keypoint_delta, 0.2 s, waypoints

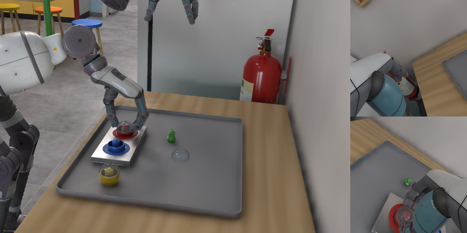R -116 506 1013, 0 100 0, 98 0 -21, 36, tips 22 29 153, 34 85 155, 8 84 154. L -3 276 1332, 0 100 0, -100 0 4, 119, tips 21 14 152, 30 -130 154, 6 -130 154. Camera 1324, 2 43 90, 100 -5 0

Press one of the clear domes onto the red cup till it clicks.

R500500500495501501504501499t500499500i500501500m500501500 L500500500
